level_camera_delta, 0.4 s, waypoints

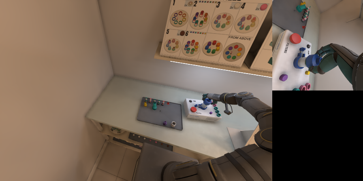R 511 586 415, 24 94 25, -68 -2 74, 36, tips 13 13 104, 20 62 105, 5 61 105. Base. Head 17 49. Camera 735, 0 75 66, 100 0 0

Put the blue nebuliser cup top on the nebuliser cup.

R500513500500500500485t501522495i499488497m500489497 B500500500
